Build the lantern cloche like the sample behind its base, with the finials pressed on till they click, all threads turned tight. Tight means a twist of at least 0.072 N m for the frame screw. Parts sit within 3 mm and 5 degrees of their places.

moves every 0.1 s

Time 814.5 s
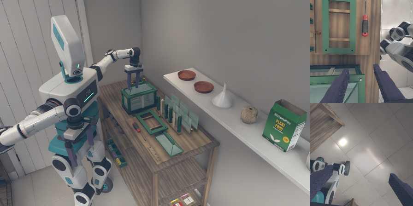C533 R418705452500600500469500405128e351660425 L459722634492599487422486439056e414685689

L485488554506503496500e456497506
L486489555506503496500e452487503
Re500500500 L486492559506504496500e448485499
L487498562505503496500e444481494
L489505562504503497500e447472489
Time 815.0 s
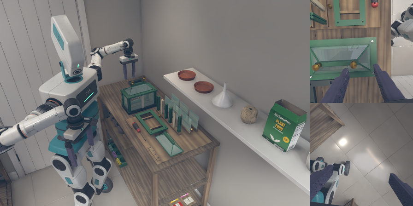C533 R418705452500600500469500405128e351660425 L451717666499600497418498443056e386680689

L492513561504503497500e457468486
L495522559504503498500e469473487
L498530556
L500538551501501499500
L503543547500502499500
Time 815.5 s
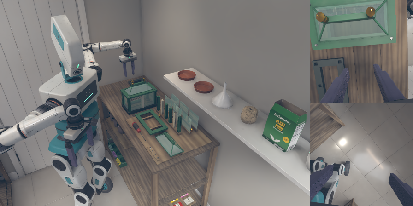C533 R418705452500600500469500405128e351660425 L448730697502600501416502446056e372671684

L504545545
L505545544500501500500
L505546544500501501500e521515508
L506546544e525516508
L506546544500501500500e530516508
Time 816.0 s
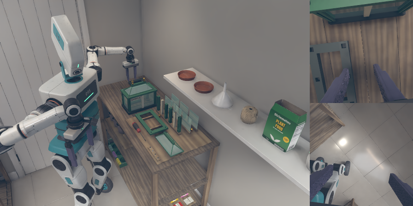C533 R418705452500600500469500405128e351660425 L449755722501600500414501448056e382677688

L505546543e533517507
L506545542500501500500e538519506
Re500499500 L506537535e538518503
L505526525501501500500
L504515514
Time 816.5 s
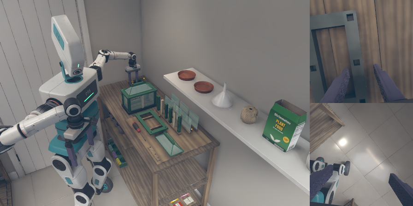C533 R418705452500600500469500405128e351660425 L450775742500600498413500450056e401686690

hold
L502501501
hold
L501500500
L503500497
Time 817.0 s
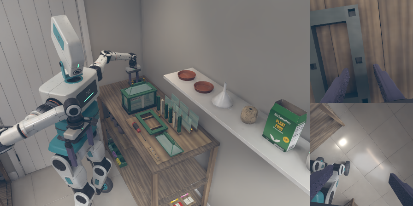C533 R418705452500600500469500405128e351660425 L451777744501600499413500450056e403687690

L505500494
L507500492501501501500
L507500491
L506500493
hold
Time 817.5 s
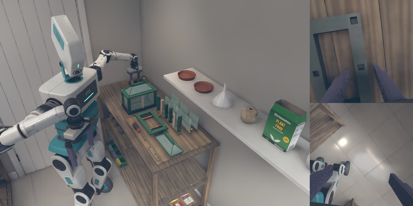C533 R418705452500600500469500405128e351660425 L454777740500600500413500451056e402686690

hold
L500501500
L500505500
L500509500
L500516500
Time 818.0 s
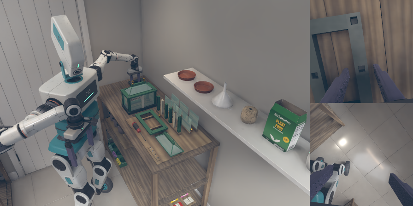C533 R418705452500600500469500405128e351660425 L454780740500600500413500451056e403686690

L500520500500500499500
L500517500
L500511500500500500460
L500506500500500500460
L500503500500500500460
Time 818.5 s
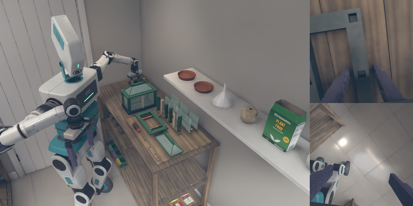C533 R418705452500600500469500405128e351660425 L454786740501600500413500451044e406688690

L500501500500500500460
L500500500500500500467
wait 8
L499500499
L497499498
L490499495
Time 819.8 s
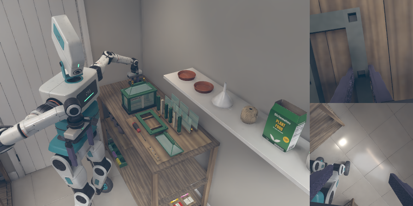C533 R418705452500600500469500405128e351660425 L454787740500600500413500451032e406688690

L482499491e475500502
L474499488
L469498487
L468498487
L469497488
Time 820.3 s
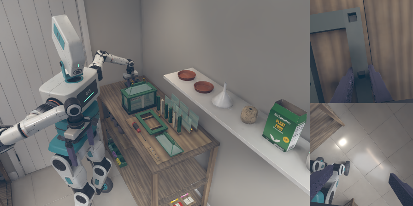C533 R418705452500600500469500405128e351660425 L444787734501600500413500451032e393686690

L468496488
L468496488
L469496488
L472495489
L477495491
